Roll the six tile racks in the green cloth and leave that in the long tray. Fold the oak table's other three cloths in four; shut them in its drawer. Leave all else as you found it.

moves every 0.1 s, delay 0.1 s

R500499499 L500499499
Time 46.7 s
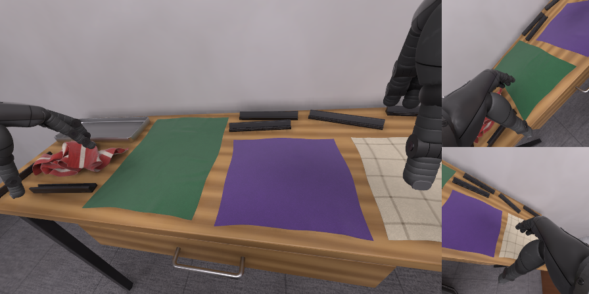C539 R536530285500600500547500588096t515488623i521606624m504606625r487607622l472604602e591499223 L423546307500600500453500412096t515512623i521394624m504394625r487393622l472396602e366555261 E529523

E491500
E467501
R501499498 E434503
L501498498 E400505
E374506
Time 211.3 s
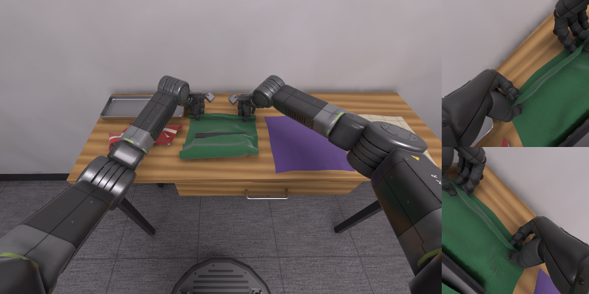C552 R521636390494600499474499597010t514536624i521555626m504565625r487549622l472554609e579578306 L478636393506600500476501403008t514466624i521448625m505439625r488446622l472438610e436599299 E500550

Rt501504500i500494499m500496500 Lt501496500m499504500r500505500l500506500
R503506496t501505500i500494498m500496500 Lt501496500i500503499m499504500r500505500l501506500
Rt501506500m500495500 Lt501496500m499504500l501506499
Ri499497499 Lt501495500i500503499m500504500l500506499
R503506498t501500499i499498499m500496500 Lt501497500m500504500l500505500
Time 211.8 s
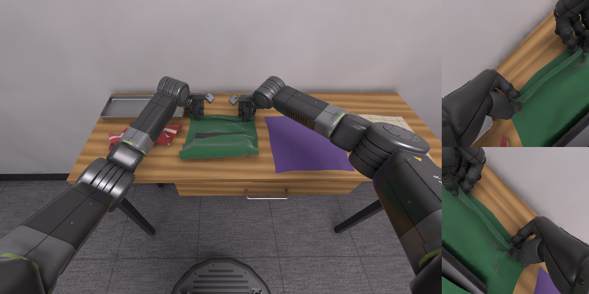C552 R521636390494600499475499597000t514541625i522552626m504560625r487547621l472549609e580578306 L478636392506600500476501403000t514462624i522450626m504444625r488453622l473447609e436599298 E500550

R503506499i499498499m500495500 Lt501500500m500504501
Lm500505500
Rt501500500m500496500 Lt501498499i499502499m500501500
R503505498t501500501m500496501 Lt502488497i499507498m500501499
Rt501507498i499496499m500499500r500502500l500501500 Lt503477492i498512495m500503498
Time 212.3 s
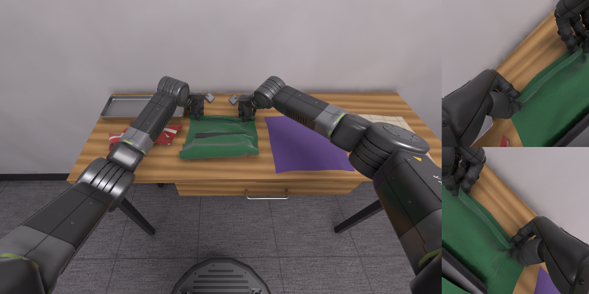C552 R521636390494600499475499597000t514539624i521552626m504554625r487546621l472549609e580578306 L478636392506600500476501403000t514463625i521450626m504448625r488453622l472451609e436599298 E500550

Rt502518493i499489496m500497498r500501500l501500500 Lt504469486i498517492m501506496
Rt504528487i498483493m500495497 Lm501506497
Rt504528487i498482492m500494497l500499500
Li499519492
Ri494485493
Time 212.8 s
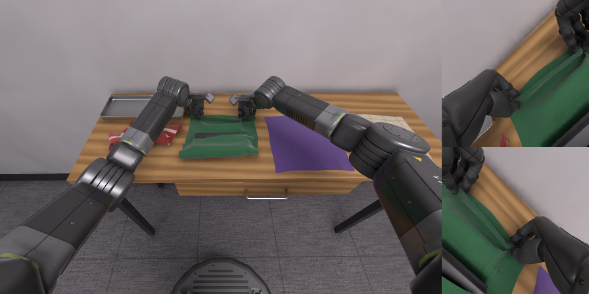C552 R521636390494600499475499597000t515542624i525551626m504553624r487548621l472549609e580578306 L478636392506600500476501403000t513459624i520448626m504448624r488453622l472451609e436599298 E500550

hold
hold
hold
Ri501482493
hold
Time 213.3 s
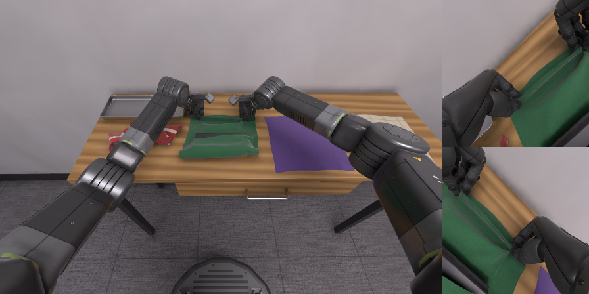C552 R521636389494600499475499597000t511543623i518552626m504554625r487548621l472549609e580579306 L478636392506600500476501403000t514459624i522449626m505448624r488453622l472451609e436599298 E500550

R503503499 L497504499
R502500498499501499500t504527487m501492497 L497501498499499501500
R502496497t504527487 L497496497500499501500
R502490497501502500500 L498490496501498501500
R501485496 L498484495
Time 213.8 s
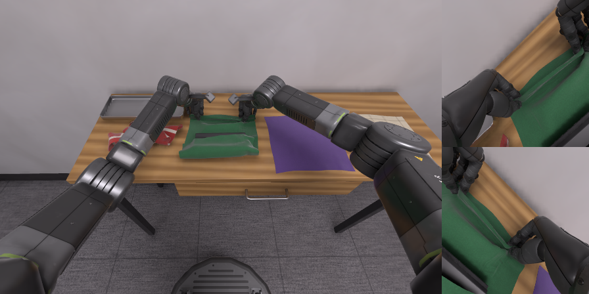C553 R522636388495600499476500597000t515542624i525550626m505553625r487548621l472549609e580578305 L478635390506600499477500403000t514459624i522449626m505448624r488453622l472451609e436599297 E500550

R501483495502502500500 L499481493502499500500
R501483493502501500500 L498481492502499500500
R501483492502500500500 L498482491503499500500
R501483491503500500500 L499482490503500500500
R501484489503500500500 L499482488503500500500e489502496
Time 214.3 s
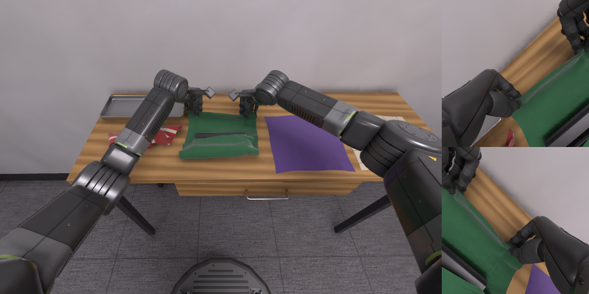C553 R522627386494600503477496597000t515542624i525550626m505553625r487548621l472549609e585576304 L477627387505600504479505402000t514459624i522449626m505448624r488453622l472451609e432601296 E500550

R501484487504500501500 L499483487503500499500e486501496
R501484486504500501500 L498483485504500499500
R501486485504501501500 L499485484504500499500
R501489485503500501500 L499487483504500499500
R501491484503500501500 L499489483504500499500
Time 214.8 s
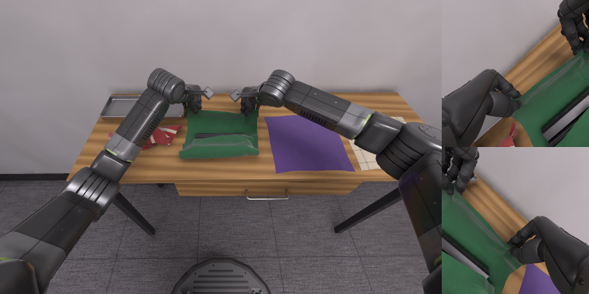C553 R522621380492599509478489597000t515542624i525550626m505553625r487548621l472549609e592575301 L478619381507599510479511403000t514459624i522449626m505448624r488453622l472451609e427603293 E500550

R501491483504500501500 L498490482504500499500
R501492481504500501500e514499492 L498491481504500499500
R501493480504500501500 L499492479504500499500
R501494480504501501500 L499494478504499499500
R501496481505501501500 L499495479504499499500
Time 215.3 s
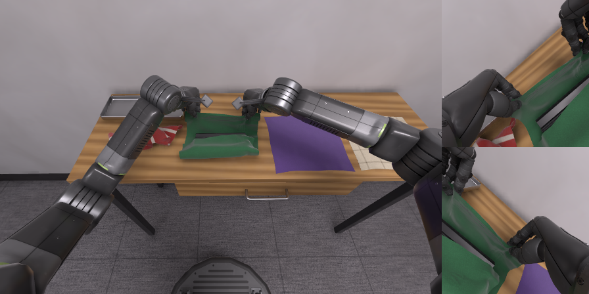C553 R522617372491598516479482596000t515542624i525550626m505553625r487548621l472549609e598576297 L478616372508598517480518404000t514459624i522449626m505448624r488453622l472451609e422608287 E500550

R501498481505500501500 L499497480504500499500
R501500481504500501500 L499499480504500499500
R501501482504500501500 L499501480504500499500
R501502482504500500500 L499503480505500499500
R500504483504500500500 L498504481505500499500
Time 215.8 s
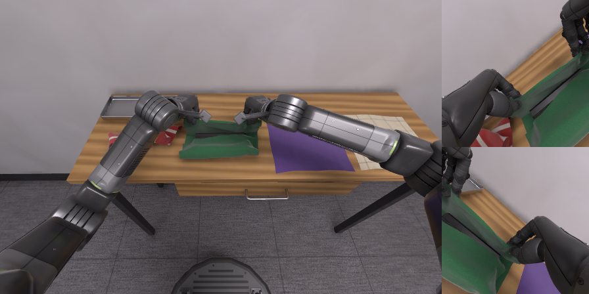C553 R522617365489597523479475595000t515542624i525550626m505553625r487548621l472549609e602578293 L478615364510597523481524405000t514459624i522449626m505448624r488453622l472451609e419612282 E500550

R500505483504500501500 L498506482504500499500
R500506485505500501500 L499506483504500499500
R501505486505501501500e507506491 L499506485504500499500
R501506488504501501500 L499506486504500499500
R501506488504500501500 L499506488504499499500
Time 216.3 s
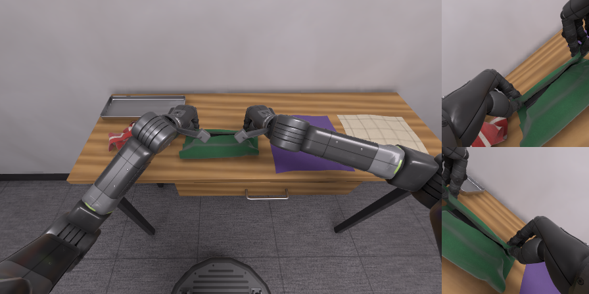C552 R522620358488594531481467592000t515542624i525550626m505553625r487548621l472549609e606582288 L477618356512594531481532407000t514459624i522449626m505448624r488453622l472451609e415617271 E500550

R501508489504500500500 L499508488504499499500
R501508490504500500500 L499508489504500499500
R500508490503500501500 L499509490504500500500
R500508491503500501500 L499509491504500500500
R501508493503500501500 L499509492504500499500
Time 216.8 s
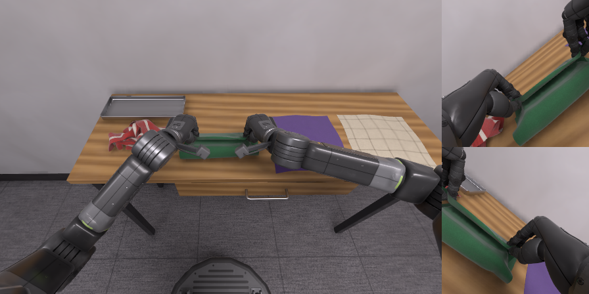C552 R522623354486592536481462590000t515542624i525550626m505553625r487548621l472549609e608586285 L478622352512592537482538409000t514459624i522449626m505448624r488453622l472451609e414621264 E500550

R501507495503500500500 L499507494503500499500
R500504497502500500500 L499504497
R500502498 L499502498
R500501499
hold
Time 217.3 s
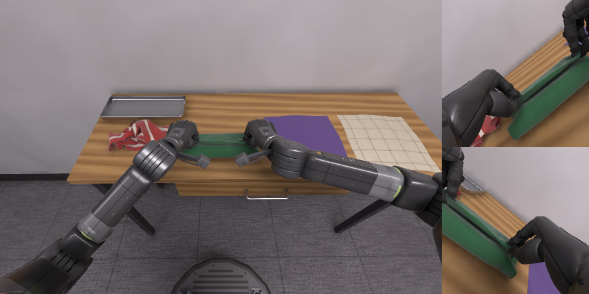C552 R522625352486591539481459589000t515542624i525550626m505553625r487548621l472549609e608588283 L478625350513591539483541410000t514459624i522449626m505448624r488453622l472451609e413622260 E500550

L499499500
Lt505473487
Rt503519492i495490495m500497498r500503501l500504500 Lt504481492i498511495m500502498r499496500l499496500
Rt501502498i496502499m499504500r500509501l499509501 Lt502498498i499498499m500495500r500493499l499490500
Rt501490501i497510500m499509501r500510500l499515501 Lt501509501i499488501m500490501r500488500l500485500
Rt501487501i498512500m500509501r501508499l500510500 Lt501513501i499489499m500490501r500486501
Rt501487501i498510499r500508500 Li499491499r500490500l501493500
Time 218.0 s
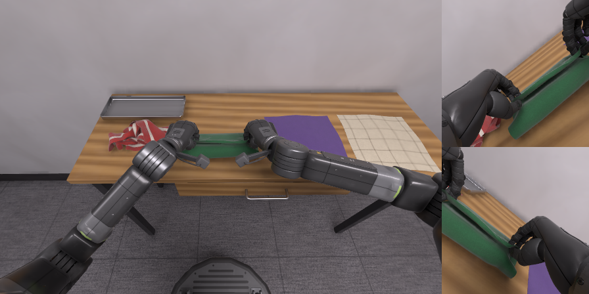C552 R522626352486591539481459589010t515535624i522559626m504561625r487557621l471562610e608588283 L477625350513591539483541410011t515465624i521439626m504439625r488441622l472438609e413622260 E500550

Rt500495501i499504500l501503499 Lt500505500i500497499m500498500
Rt500499500 Lt500501500i499500500r500499500
Li500501500
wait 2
R500499498499500500500 L500499498
R500498495498500499500 L500499496498500501500
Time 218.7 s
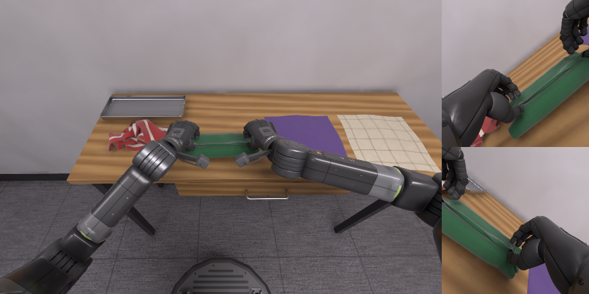C552 R522626352486591538481460590018t515531624i521563626m504563626r487563622l472565609e608588283 L477625350513591539483541410018t515470624i521437625m504437625r488437622l473435609e413622260 E500550

R500497493497500499500 L500498493496500501500
R500497490495499499500 L500498491495501501500
R500498489495499499500 L500498489495501501500
R500498489495499498500 L499499489495501501500
R500498489495500498500 L500498489495500501500
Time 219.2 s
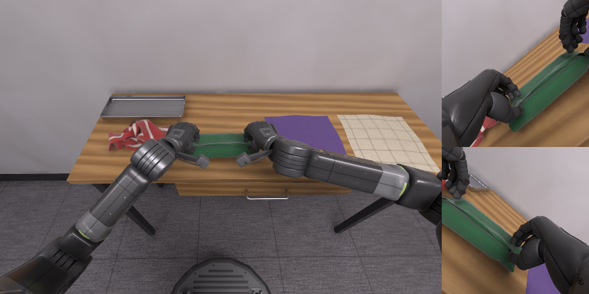C552 R522625348487594533480465592018t515531624i521563626m504563626r487563622l472565609e609587283 L477624347512594533481535408018t515470624i521437625m504437625r488437622l473435609e413622261 E500550

R500498489495500499500 L499499489496500501500e497497503
R499498489496500499500 L500499489496500501500
R500499489497500499500 L500499488496501501500
R499499488497500499500e502495501 L500499488496500501500
R500500488496500499500e502495501 L499500488497500501500
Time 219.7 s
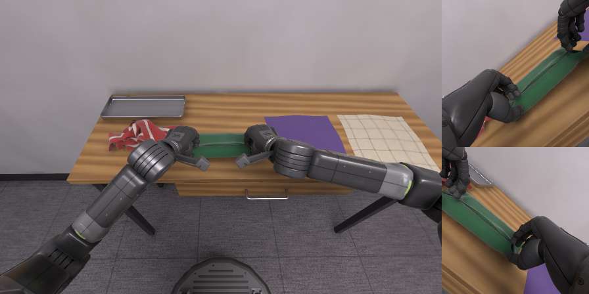C552 R523625342489596526479473594018t515531624i521563626m504563626r487563622l472565609e609585284 L477624341510596526480527406018t515470624i521437625m504437625r488437622l473435609e412621262 E500550

R500499488 L500500488497500501500
R500500487497499499500 L500500487497500501500
R499499487497499499500 L500500487497500500500
R500499487497500499500 L500500487497500500500
R500497487497500500500 L498498488497500500500
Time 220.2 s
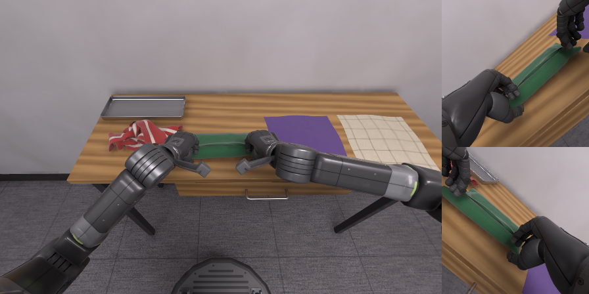C552 R523625336490597521478478595018t515531624i521563626m504563626r487563622l472565609e610585284 L477625335510597521480523405018t515470624i521437625m504437625r488437622l473435609e412622260 E500550

R502495486497500500500 L497495488497501501500
R505490486497500499500 L492489488
R508485485498500499500 L488485489498500501500
R508483487498500499500 L487483490498500500500
R507486490 L489486493498500500500
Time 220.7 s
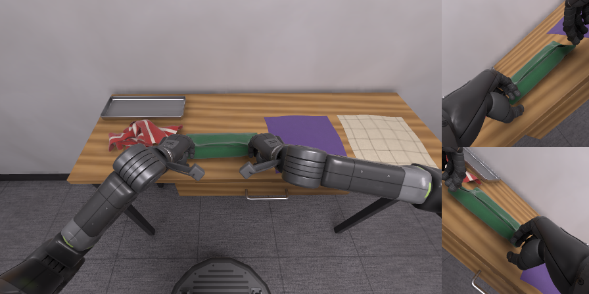C552 R525620330491598517478482596018t515531624i521563626m504563626r487563622l472565609e613582282 L474620329509598517480519404018t515470624i521437625m504437625r488437622l473435609e409620261 E500550

R504492494 L493492496
hold
hold
L500499499
R500499500
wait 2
R500499501
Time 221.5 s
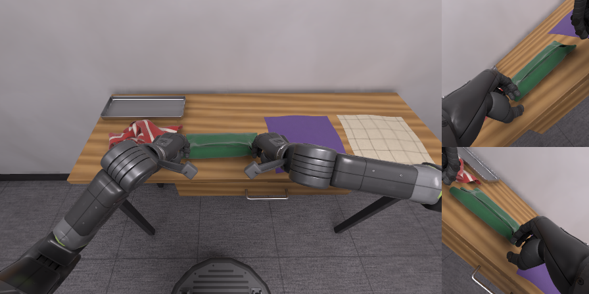C552 R526618328491598516478483596018t515531624i521563626m504563626r487563622l472565609e614581281 L472618328509598516480518404018t515470624i521437625m504437625r488437622l473435609e408619261 E500550

hold
hold
hold
R497499503t500498500i500502500m500502500r500503500l500503500 L502499503t500503500i500497500m500497500r500497500l500496500
R494499506499499500500t500492500i500508500m500508500r500509500l500509500 L505499506499501501500t500509500i500491500m500491500r500491500l500490500
R491499510498498499500t500487500i500513500m500513500r500514500l500513500 L508499511498501502500t500514500i500486500m500486500r500489500l500487500
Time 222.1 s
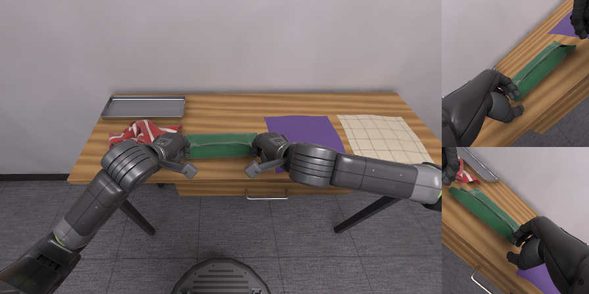C552 R526618329491598516478483596019t515530624i521563626m504564626r487564622l472566609e614581282 L472618328509598516480518404019t515470624i521436625m504437625r487436622l473434609e408619261 E500550

R490499512498498499500t500483500i500516500m500516500r500515500l500515500 L510500514498502502500t500517500i500483500m500483500r500487500l500484500
R489499514498498499500t500482500i500517500m500517500r500517500l500517500e489496514 L510500515498502501500t500517500i500483500m500483500r500485500l500486500
R489499514498498499500t500482500i500517500m500517500r500517500l500515498 L510500514498502501500t500518500i500483500m500483500r500483500l500487498
R491499513t500487500i500513500m500513500r500513500l500510497 L508499513498501501500r500485500l501492498
R492500512498499499500l500505498 L507500513498501501500l500494498
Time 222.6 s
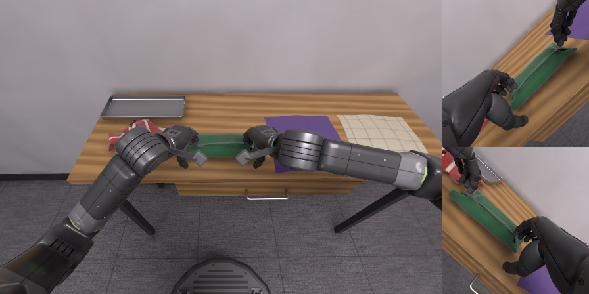C552 R521618335493599512475487596071t515504625i521590626m504590626r487591622l472591609e608580288 L477618335506599512476513404073t515497625i521409625m504409625r487411622l473410609e414618270 E500550

R493501514 L506501514
R493501515499499499500 L505502515499501500500
R494503515499499500500l500502499 L505503515499501500500
R494503515499499500500 L504504515499501500500
R495505515498499500500 L504505515499501500500
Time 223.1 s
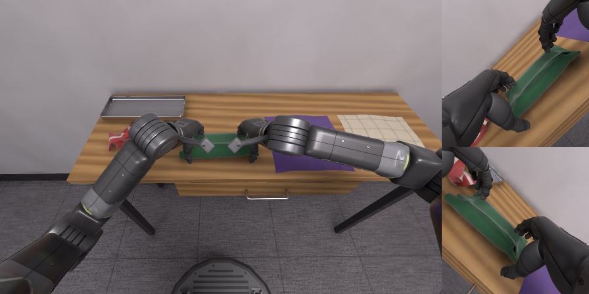C552 R518619341494599510473489596080t515499624i521594626m504595626r487595622l472595607e604580291 L480619341506599510475511404080t515501624i521406625m504406625r487405622l472406607e417617274 E500550

R496505514 L503505514499501500500
R497506511 L503506511
R498506507 L502506508
R499507504500500500500 L501507504500500500500
R499507501 L500507501
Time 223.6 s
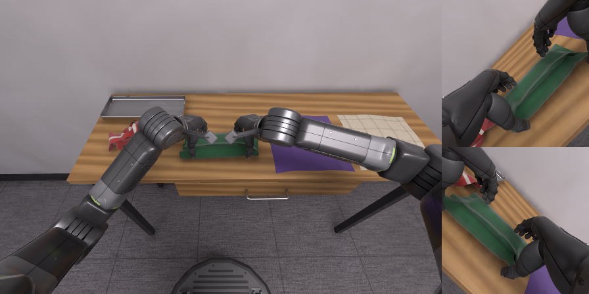C552 R517623348494600508472491596080t515499624i521594626m504595626r487595622l473593608e601581293 L481623348506600508474509404080t515501624i521406625m504406625r487405622l472406607e420616276 E500550

R499508500 L499508500
R500509499 L499508500
R500508499 L499508499
R500506499 L500506499
hold
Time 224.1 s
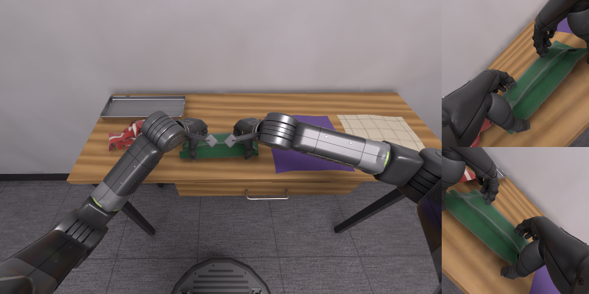C552 R517627348494600507472491596080t515499624i521594626m504595626r487595622l473593608e601583292 L481627348506600508474509404080t515501624i521406625m504406625r487405622l472406607e419617274 E500550

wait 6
R500499498
hold
hold
hold
hold
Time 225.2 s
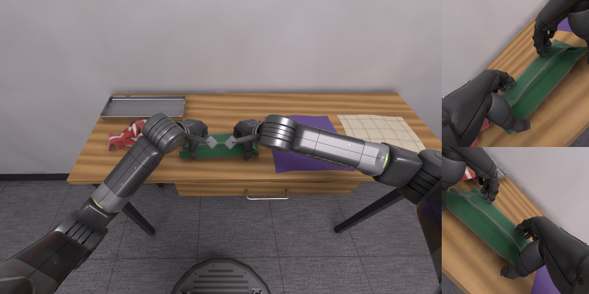C552 R517628348494600507472491596080t515499624i521594626m504595626r487595622l473593608e601583292 L481628348506600508474509404080t515501624i521406625m504406625r487405622l472406607e419617274 E500550

R499500499 L500500499
R499501499 L500501499
L500502499
R500501499 L499502499
R500501499 L499502499
R500502499
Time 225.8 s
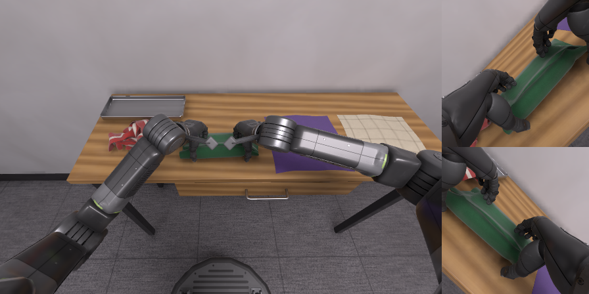C552 R516628348494600507472491596080t515499624i521594626m504595626r487595622l473593608e601584292 L481629348506600508474509404080t515501624i521406625m504406625r487405622l472406607e419618274 E500550

R500502499 L500501499
R500502499e500497501 L500501499
R500501499e500497501 L500502499
R500501500 L500502499
R500502499 L500503499
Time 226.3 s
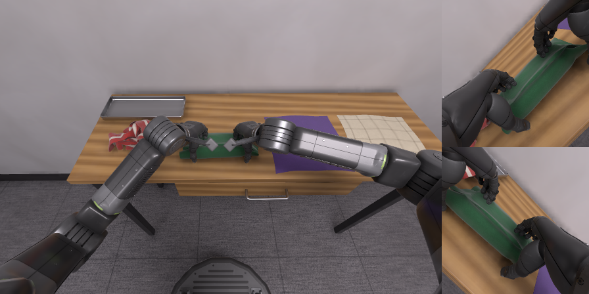C552 R517630348494600507472491596081t515499624i521594626m504595626r487595622l473593608e601583292 L481630348506600508474509404080t515501624i521406625m504406625r487405622l472406607e419618273 E500550

R500502499
R500502499m500500499 L500502499
hold
R499501499 Lm499500500
R500499499 L500499499
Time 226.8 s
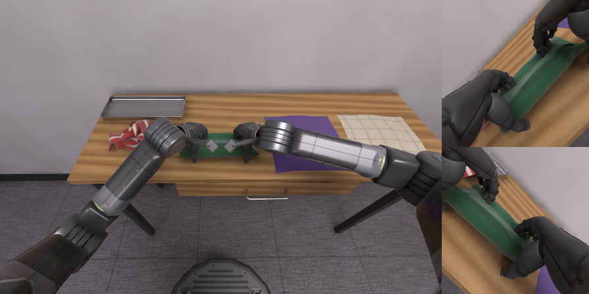C552 R517631348494599508472491596081t515499624i521595626m504595625r487595622l473593608e601584292 L481631348506600508474509404081t515501624i521406625m504406625r487405622l472406607e419618273 E500550

Ri501498499m499499500
Ri500499499
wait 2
Ri500500501m500500501
L499499499m500500501
R499499499 L499499498
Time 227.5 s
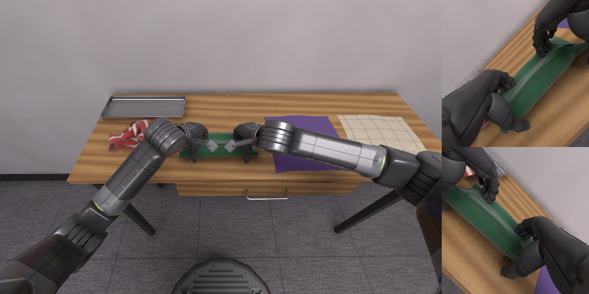C552 R517631348494600507472491596080t515499624i521594626m504594626r487595622l473593608e601584292 L481631348506600508474509404081t515501624i521406625m504405625r487405622l472406607e419618273 E500550

R499499498m501500500 L499499497
R499499497500500499500 L499500496m501500500
R500499496 L499500496499500500500m501501500
R499499496 L500500496
R500499496 L500499495
